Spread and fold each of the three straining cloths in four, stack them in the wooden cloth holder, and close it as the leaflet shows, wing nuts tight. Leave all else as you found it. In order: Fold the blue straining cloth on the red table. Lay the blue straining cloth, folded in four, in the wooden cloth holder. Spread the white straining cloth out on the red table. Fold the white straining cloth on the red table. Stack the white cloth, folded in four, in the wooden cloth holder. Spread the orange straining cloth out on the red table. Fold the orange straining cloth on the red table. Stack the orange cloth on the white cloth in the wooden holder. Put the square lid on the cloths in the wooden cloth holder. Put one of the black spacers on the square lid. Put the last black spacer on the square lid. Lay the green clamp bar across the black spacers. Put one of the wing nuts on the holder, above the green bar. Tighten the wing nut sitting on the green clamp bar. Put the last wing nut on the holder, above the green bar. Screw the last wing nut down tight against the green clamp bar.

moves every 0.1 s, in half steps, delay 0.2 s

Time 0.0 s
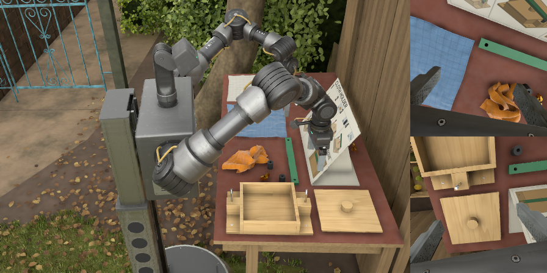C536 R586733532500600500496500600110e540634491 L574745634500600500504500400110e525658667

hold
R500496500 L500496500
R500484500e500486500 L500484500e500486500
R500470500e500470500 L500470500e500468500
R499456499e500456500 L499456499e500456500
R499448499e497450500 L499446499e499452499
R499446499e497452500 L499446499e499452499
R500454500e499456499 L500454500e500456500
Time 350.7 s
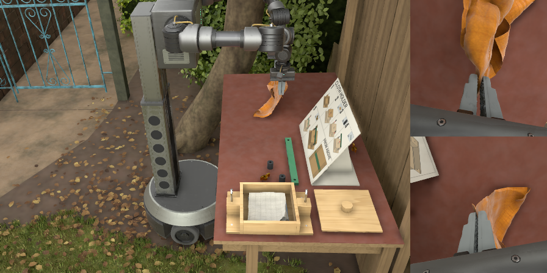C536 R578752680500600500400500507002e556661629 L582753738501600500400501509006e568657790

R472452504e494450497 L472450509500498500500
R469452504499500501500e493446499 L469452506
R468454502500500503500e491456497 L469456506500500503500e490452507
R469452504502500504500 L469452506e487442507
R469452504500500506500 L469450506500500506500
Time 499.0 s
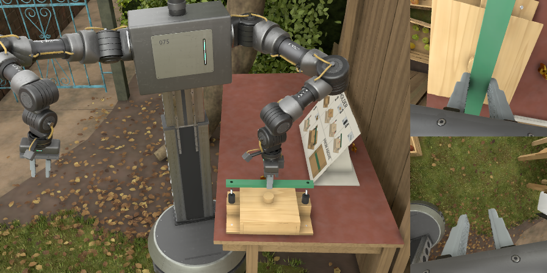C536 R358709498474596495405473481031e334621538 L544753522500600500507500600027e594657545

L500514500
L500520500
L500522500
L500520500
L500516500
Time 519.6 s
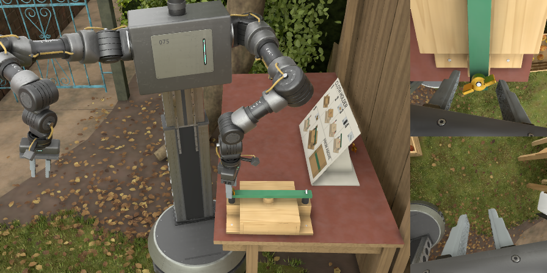C536 R357709498474596495405474481031e334621538 L510761525500600500481500402056e560656526

L500500500500388500500
L501500501499388499500e509518505
L501500501499388499500
L499500501500386500500
L500500500500386500500
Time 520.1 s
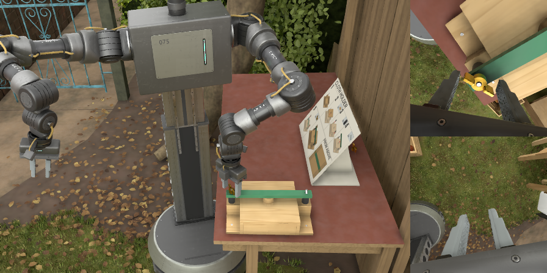C536 R357709498474596495405474481031e334621538 L511761525500600500573500431056e563662528

L500500500500388500500e506516506
L500500500500388500500
L500500500499388499500e500502500
L500500500499386499500e499496499
L500500500500388500500
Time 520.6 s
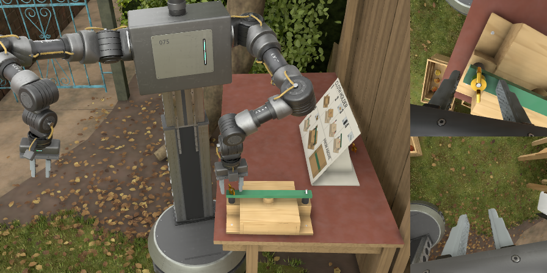C536 R358709498474596495405474481031e334621538 L511761525500600500597500525056e565667530

L500500500500388500500e503498500
L501500501500388500500e499498499
L500500500500388500500e500500500
L499500501500388500500e501494499
L500500500500388500500
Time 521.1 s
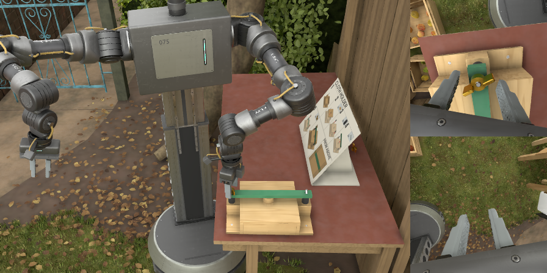C536 R358709498474596495405474481031e334621538 L511761525500600500530500595056e565666530

L500498500500388500500e501504501
L501500501500386500500e497494497
L501500501500386500500
L500500500500398500500e503506503
L500500500500414500500
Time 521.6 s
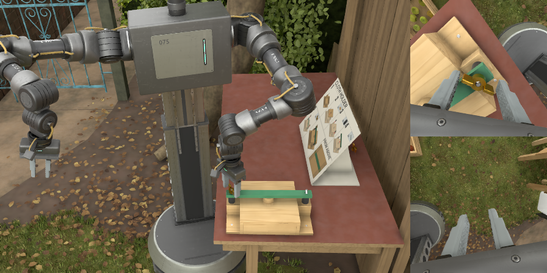C536 R357709498474596495405474481031e334621538 L511761525500600500435500576056e565666530

L500500500500434500500
L501502501500452500500
L500500500500470500500
hold
hold
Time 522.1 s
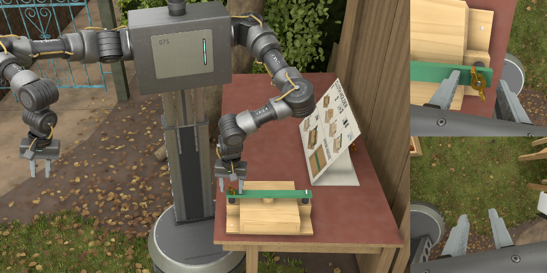C536 R357709498474596495405474481031e334621538 L511762525500600500401500516056e566669531

hold
L500500500500500500460
L500500500500500500460
L500500500500500500460
L500500500500500500460
L500500500500500500473
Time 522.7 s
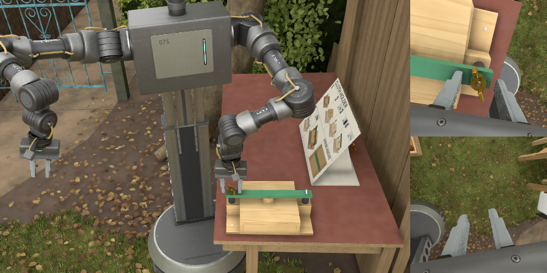C536 R357709498474596495405474481031e334621538 L510762525500600500401500510042e566669531

hold
hold
hold
L500500500500520500500
L500500500500544500500
L500500500500572500500e493484493
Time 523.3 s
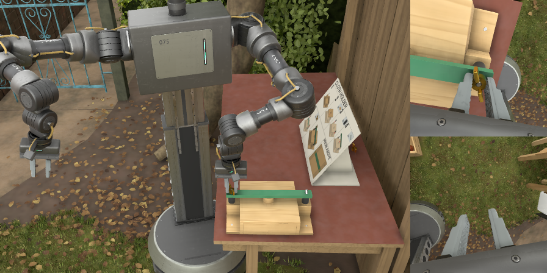C536 R358709498474596495405474481031e334621538 L511762525500600500401500510019e566669531

L500500500500590500500
L499500501500600500500
L499500501500602500500
L499500501500604500500e491478492
L499500501500604500500
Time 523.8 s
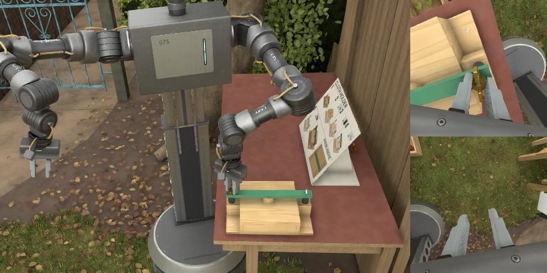C536 R357709498474596495405474481031e334621538 L511762525500600500426500568019e565666530

L499500501500604500500
L499500501500602500500e490478493
L499500501500602500500
L499500501500602500500
L499500501500602500500
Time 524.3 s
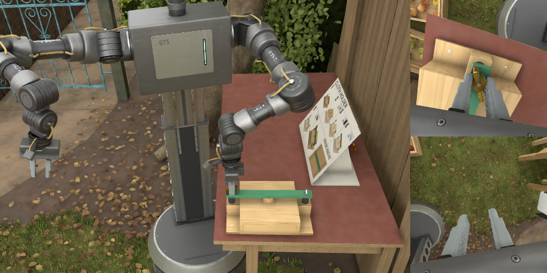C536 R358709498474596495405474481031e334621538 L511762525500600500509500600019e563661528

L499500501500602500500e487480493
L499500501500604500500
L499500501501604499500
L499500501501602499500e484480493
L500500503500602500500e491492497
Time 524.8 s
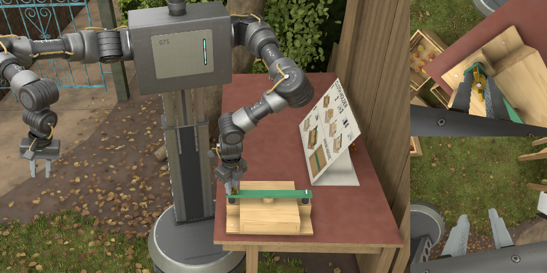C536 R358709498474596495405473481031e334621538 L511762525500600500585500553019e560656526

L500498503500602500500
L500498503500604500500e500498500
L500498503501604499500e501508501
L500498503501602499500
L500498503500602500500e497502500
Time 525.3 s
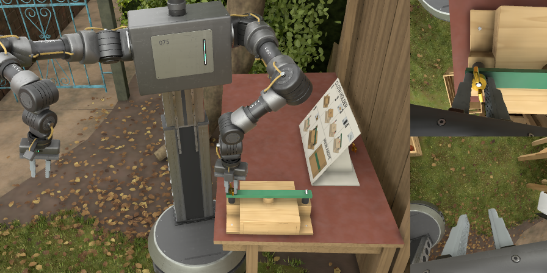C536 R357709497474596495405474481031e334621538 L511762525500600500594500465019e558653526

L500498503500602500500e504502501
L500498503500602500500
L500498503500602500500e504502501
L501498501500602500500
L501498501500604500500
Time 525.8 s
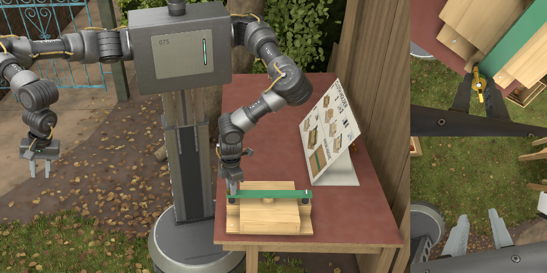C536 R357709497474596495405474481031e334621538 L510762525500600500529500404019e558653526

L501498501500604500500e500498500
L501498501500602500500e504502501
L500498500500602500500
L500498500500600500500
L500498500500582500500
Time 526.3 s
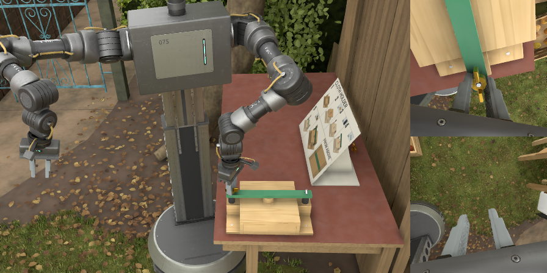C536 R357709497474596495405474481031e334621538 L510762525500600500441500419019e558653526

L500498500500560500500
L500498500500534500500
hold
hold
hold
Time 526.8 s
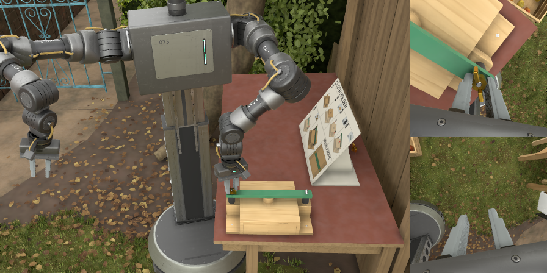C536 R357709498474596495405474481031e334621538 L511762525500600500405500470019e556650525

hold
hold
L500496500
hold
hold
L500496500500500500537
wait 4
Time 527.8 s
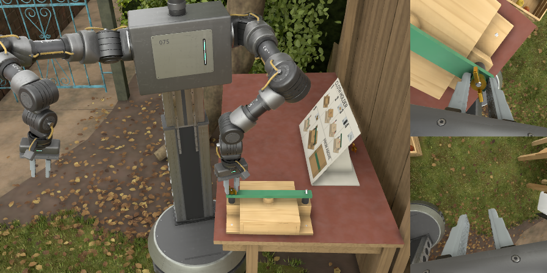C536 R358709498474596495405474481031e334621538 L510762525500600500404500471032e556650525

hold
L501500501500488500500
L501500501500468500500
L499500501500442500500
L500500500500416500500
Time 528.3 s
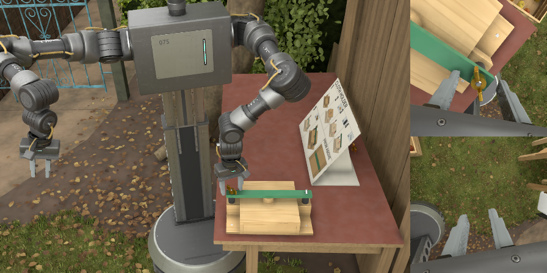C536 R357709498474596495405474481031e334621538 L511761525500600500406500465056e556650525

L500500500500400500500
L501500501500394500500
L500500500500392500500
L500500500500392500500
L500500500500394500500e507514504
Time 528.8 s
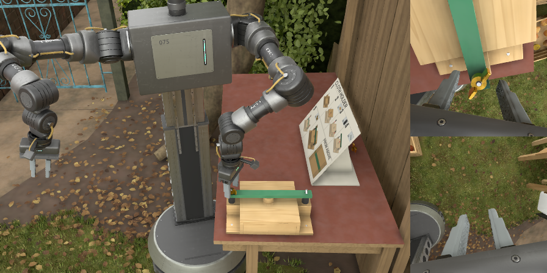C536 R357709498474596495405474481031e334621538 L510761525500600500460500408056e560655526

L500500500500392500500
L500500500500394500500
L500500500500392500500
L501500501500394500500
L501500501500394500500
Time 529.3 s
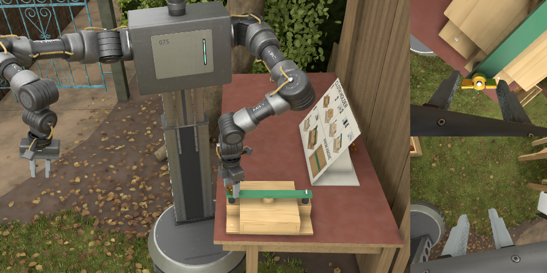C536 R357709498474596495405474481031e334621538 L510761525500600500553500415056e562660528

L500500500500394500500
L500500500499392499500
L500500500501392499500e502514504
L500500500500394500500e499506501
L500500500500394500500e497494497
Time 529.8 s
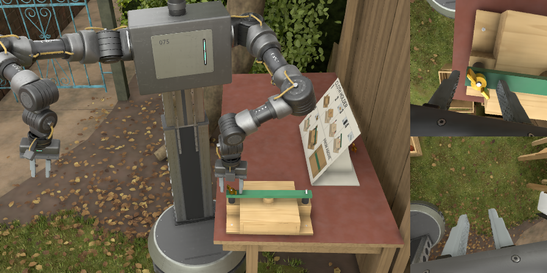C536 R358709498474596495405474481031e334621538 L511761525500600500600500494056e565666530

L500500503500394500500
L500498500500402500500
L500500500500420500500e496498499
L501502501500438500500e494484494
L500502500500454500500
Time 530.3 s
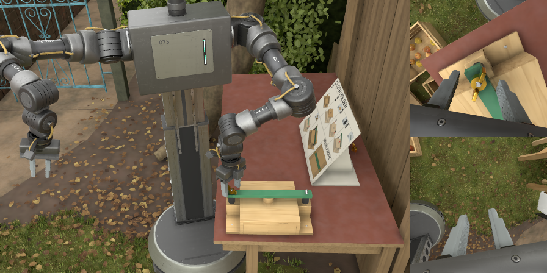C536 R357709498474596495405474481031e334621538 L510761525500600500565500576056e565667530

L500502500500470500500
hold
hold
hold
L501500501500500500460
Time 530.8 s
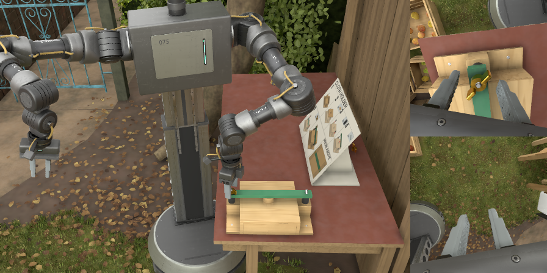C536 R357709498474596495405474481031e334621538 L510762525500600500540500591056e565666530

L500500500500500500460
L500500500500500500460
L500498500500500500460
L500498500500500500471
hold
hold
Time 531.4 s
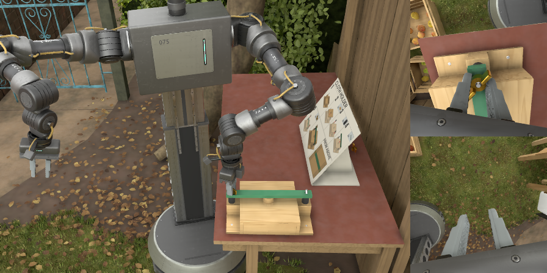C536 R357709498474596495405474481031e334621538 L510762525500600500540500592020e565666530

hold
hold
hold
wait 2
L501498501500520500500
L501498501500544500500
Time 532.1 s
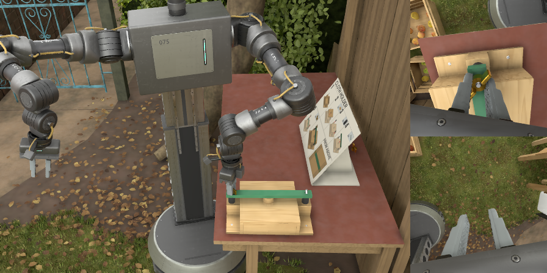C536 R357709498474596495405474481031e334621538 L510762525500600500540500591019e565666530

L501498501500570500500
L500498500500588500500
L500498500500600500500e487476490
L500498500500602500500
L500498500500602500500
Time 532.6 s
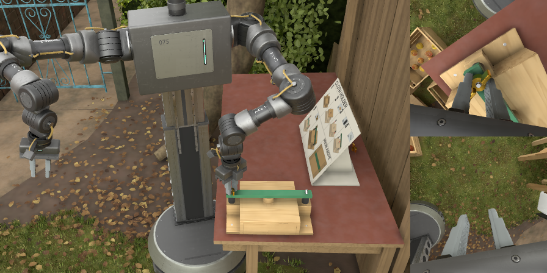C536 R357709498474596495405474481031e334621538 L510762525500600500582500558019e564664529

L500498500500600500500
L500498500500602500500
L500498500500602500500e486474492
L500498500500600500500
L500498500500600500500
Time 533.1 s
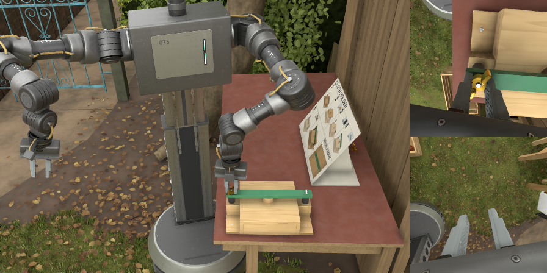C536 R358709498474596495405474481031e334621538 L511762525500600500595500470019e562659527

L500498500500600500500
L499498501500602500500
L499498501500602500500e491492497
L499498501500602500500
L499498501500600500500e496496499
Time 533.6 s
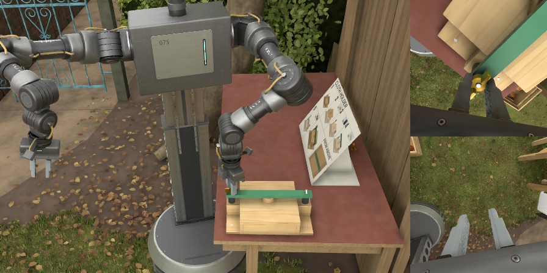C536 R358709498474596495405473481031e334621538 L511762525500600500536500407019e559654526

L499498501500600500500e504504501
L499498501500602500500
L499498501500602500500
L499498501500602500500
L499498501500598500500
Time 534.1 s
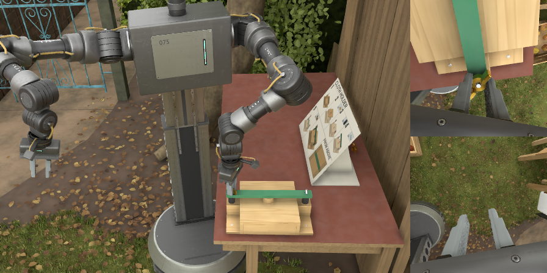C536 R358709497474596495405473481031e334621538 L511762525500600500448500415019e558653526

L499498501500580500500
L499498501500560500500
L499498501500532500500
L499498501500512500500
hold
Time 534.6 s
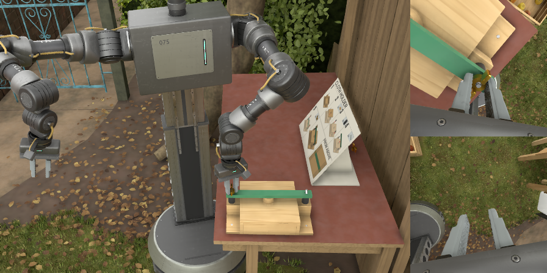C536 R358709498474596495405473481031e334621538 L511762524500600500405500469019e555650525

hold
L499498501500500500537
hold
hold
L501498501
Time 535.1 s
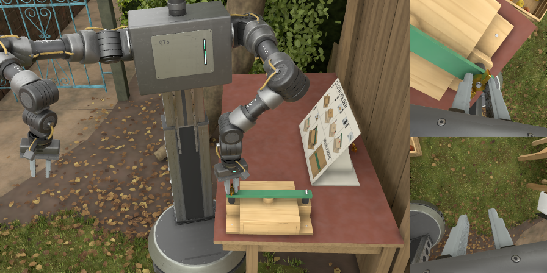C536 R358709498474596495405473481031e334621538 L510762525500600500404500471026e555649525

hold
hold
L500500500500496500500
L500500500500478500500
L500500500500456500500
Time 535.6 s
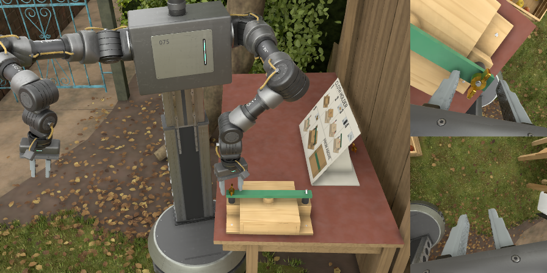C536 R358709498474596495405474481031e334621538 L510762525500600500404500471056e555649525

L501500501500428500500
L501500501500406500500
L500500500500396500500
L500500500500394500500
L500500500500394500500
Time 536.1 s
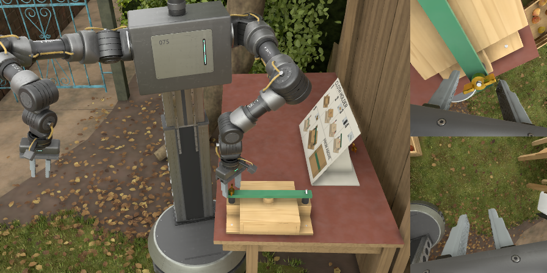C536 R357709498474596495405474481031e334621538 L510762525500600500436500423056e557652525

L500500500500394500500e511518505
L500500500500394500500
L500500500500394500500
L501500501500394500500
L500500500499394499500
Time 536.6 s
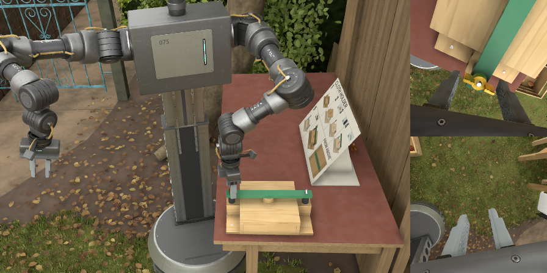C536 R357709498474596495405474481031e334621538 L510762525500600501525501403056e561657527

L500500500499394499500e504516504
L500500500499394499500
L500500500500394500500
L501500501500394500500
L500500500499394501500
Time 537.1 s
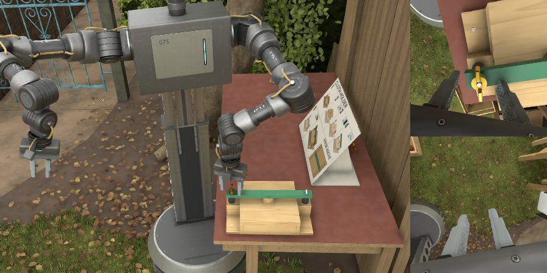C536 R357709498474596495405474481031e334621538 L510762525500600500593500464056e563663529

L499500501500394500500
L501500501500394500500e497502500
L500500500499392499500e496490496
L500500500499394499500
L500500500500394500500e499498499
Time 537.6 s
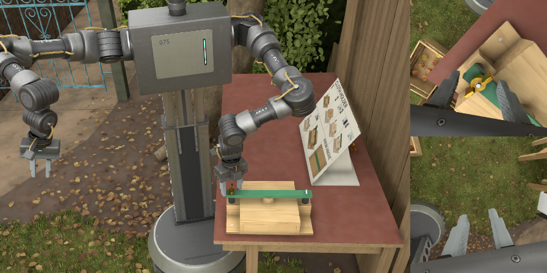C536 R358709498474596495405473481031e334621538 L511762525500600500583500556056e565667530

L501500501500392500500e497494497
L500500500500394500500
L500500500500394500500e503508503
L500500500500394500500e501494499
L501498501500394500500
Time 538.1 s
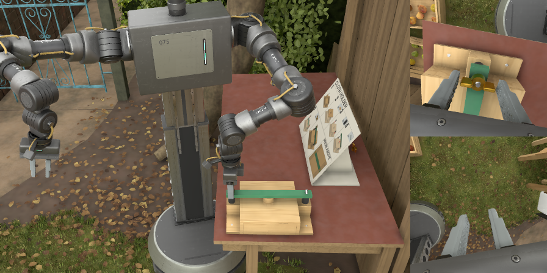C536 R358709498474596495405474481031e334621538 L510762525500600500503500600056e565667530

L500500500500394500500e501502501
L500500500500392500500e501494499
L500500500500396500500
L500500500500410500500e503506503
L500500500500428500500
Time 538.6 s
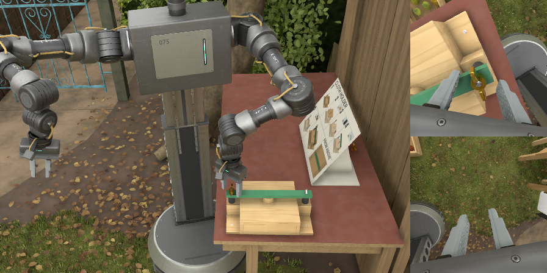C536 R358709498474596495405474481031e334621538 L511762525500600500420500560056e565667530

L501500501500448500500
L501500501500462500500
L500500500500478500500
hold
hold
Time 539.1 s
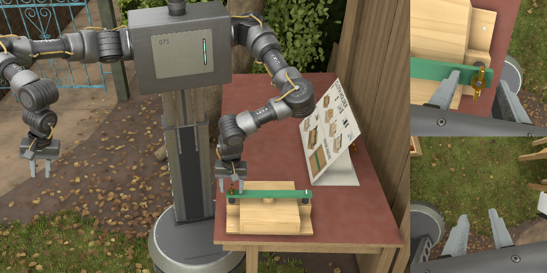C536 R357709498474596495405474481031e334621538 L511762525500600500401500511056e566669531

L500500500500502500460
L500500500500502500460
L500500500500500500460
L500500500500500500460
L500500500500500500470
hold
